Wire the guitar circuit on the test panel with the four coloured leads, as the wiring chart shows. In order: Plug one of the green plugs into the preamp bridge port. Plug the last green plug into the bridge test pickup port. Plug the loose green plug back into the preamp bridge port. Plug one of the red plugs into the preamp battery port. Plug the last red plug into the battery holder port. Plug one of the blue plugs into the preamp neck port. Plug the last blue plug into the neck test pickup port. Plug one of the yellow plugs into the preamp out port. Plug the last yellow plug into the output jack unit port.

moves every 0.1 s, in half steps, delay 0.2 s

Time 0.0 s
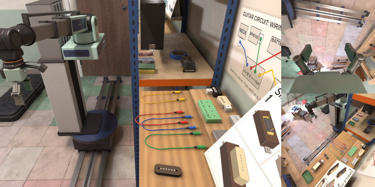C532 R387601406496600498518499402096e391547432

hold
R504496502498506499500
R510490502496514500500
R520480505493528501500
R532468508488542501500
R546456510483560499500
R560446514478578494500
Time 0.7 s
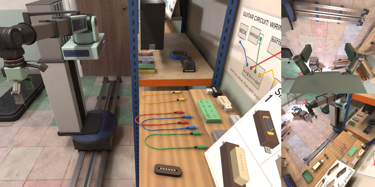C532 R388600407496600497511497401096e393546433

R574440516472598489500
R584436519467614485500
R594438521464624477500
R597442523461628469500
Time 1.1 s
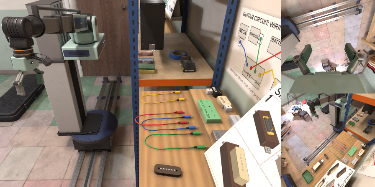C532 R397592409495599488473487405096e401540440

R595452524462622463500
R587462520466612460500
R576472517472596461500
R562482513476580465500
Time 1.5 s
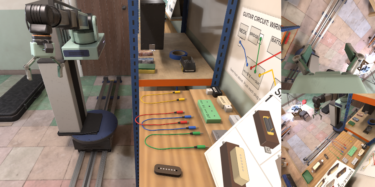C532 R412582412494596471418479447096e414534453

R550488512481560469500
R536492508485544475500
R523496506490528484500
hold
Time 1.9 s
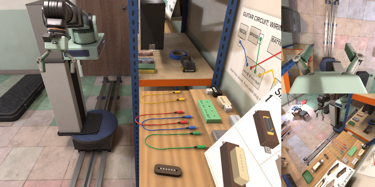C532 R423579414496591460400493494096e422533461

hold
hold
hold
hold
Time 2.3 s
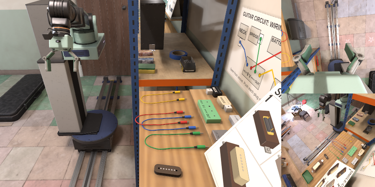C532 R426578415497590456400500506096e424534464

hold
B500498502
B500496505
R501500498 B500494508
B500493511
B500491513
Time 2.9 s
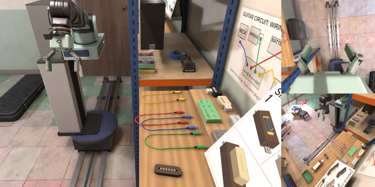C532 R427578415497590456400500506096e425534463

B500489515
B499487517
B499484520
B499482522
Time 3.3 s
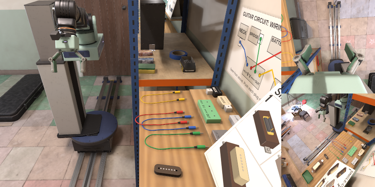C532 R434578412499590456400500502096e430534461

B498480524
B498478527
B497475529
B496473531
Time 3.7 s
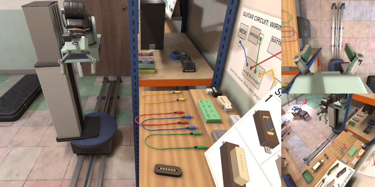C532 R445578407502590456400500495096e438534456

B495470533
B494468535
B493465537
B491463539
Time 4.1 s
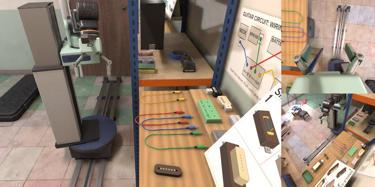C532 R461578401506590456401500486096e449534449

B489460541
B487458543
B484456544
B482453545
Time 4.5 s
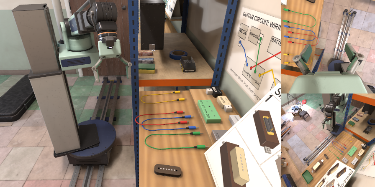C532 R480578394511590457403500474096e462534439

B480451547
B476450549
B473448550
R497500500502500499500 B471447550
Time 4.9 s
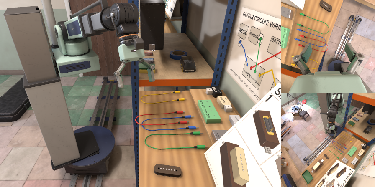C532 R501578385517590459408499461096e477534428

R502502499 B467446551
B463446553
B460445554
B457445554
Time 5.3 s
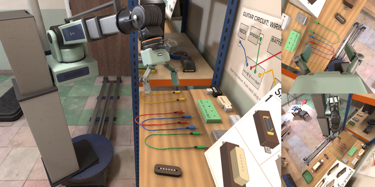C532 R521578377523590463415500447096e491534416

B453446555
B451447555
B448449556
B444451556
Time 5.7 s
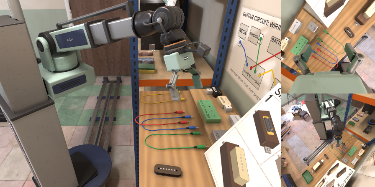C532 R539578369529590467425500434096e503534402

B442452556
B440454556
B438458556
B436461556
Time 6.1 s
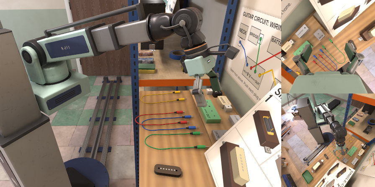C532 R553578363534590473438500422096e512534389

B435463556
B435467555
B434471554
B434473554
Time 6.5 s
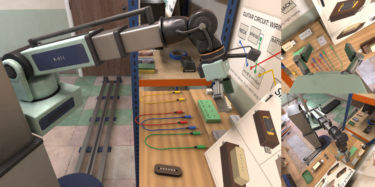C532 R563578359538590479452500412096e518534378

B435476554
B436480553
B437484551
B438487550
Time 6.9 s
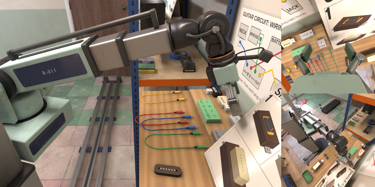C532 R568578356541590486468500405096e520534368

B440489549
B443492548
B445494547
B448496546
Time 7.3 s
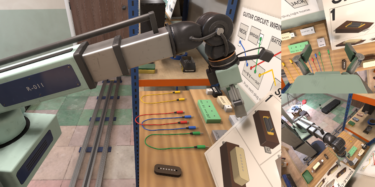C532 R567578356543590492483500402096e519534359

B450499544
B453501542
B456501540
B460502538
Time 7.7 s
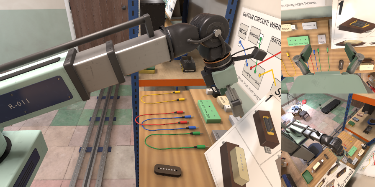C532 R564578357544590499497500400096e515534354

B463504536
B465505535
B467506533
B471506531
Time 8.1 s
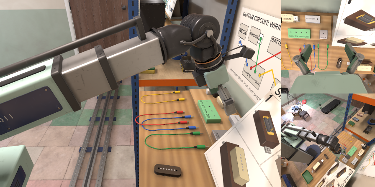C532 R558578359544590504509500400096e510534350

B474505528
B476505526
B479506524
B481506522
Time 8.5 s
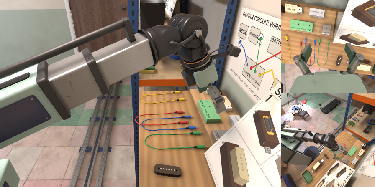C532 R551578362543590508518500402096e504534348

B484504519
B486504517
B489504514
B490503512
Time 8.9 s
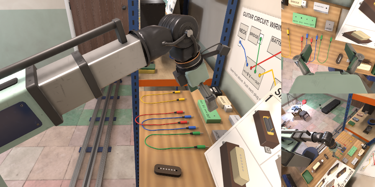C532 R546578363542590511525500403096e500534346

B492503510
B495503507
B497501504
hold
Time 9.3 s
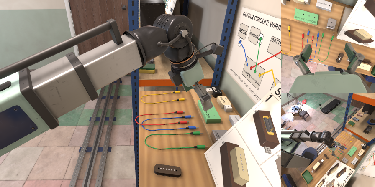C532 R542578365542590513529500404096e497534346

hold
hold
hold
R503512497501502499460
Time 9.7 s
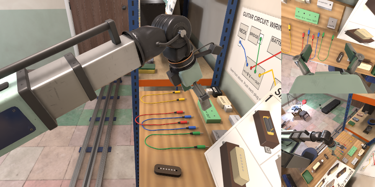C532 R541578365542590513529500404096e497534346

R503524497501504496460
R509544494501508493460
R511560492502512490460
R513574490503516489460
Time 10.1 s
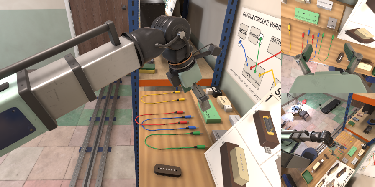C532 R542579365543590513529500404084e496535346

R514580489503518489474
R514582489503518489500
R514582489502516487500
R514582489502516487500
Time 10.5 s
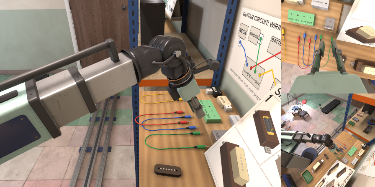C532 R544590363548587511521500402018e495545345

R514582489502516487500
R514582489502516487500
R514580489502516487500
R511566492500514489500
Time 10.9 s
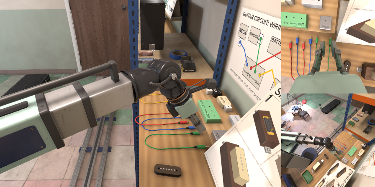C532 R546603362555583507512500401018e493558345

R507548493500510492500
R504528496500506494500
R503516497500504497500
hold
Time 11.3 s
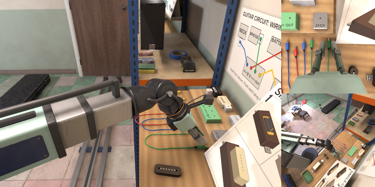C532 R548614360561580503504500400018e492569346

hold
hold
hold
R500502500
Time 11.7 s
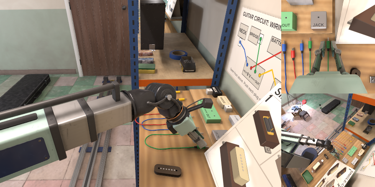C532 R548616360562579502503500400018e492571346

R500506500500502500500
R499510499500504500500
R499512501
R499514501
R500514500500502500500
R500516500
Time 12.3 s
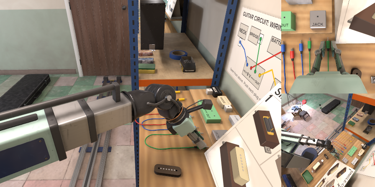C532 R548618360562579501501500400018e492572347

R500514500
R500514500
R500510500
hold
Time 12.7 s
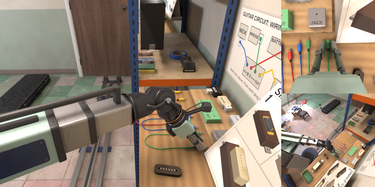C532 R548620360562579500500500400018e492574347

R500504500
R500502500500500500482
hold
hold
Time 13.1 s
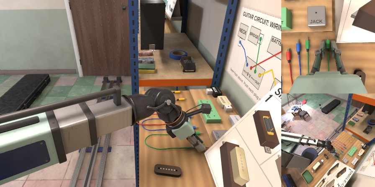C532 R548621360562579500500500400018e492575347

hold
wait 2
R500490500497496500500
R500478500492490500500
R500460503482478498500
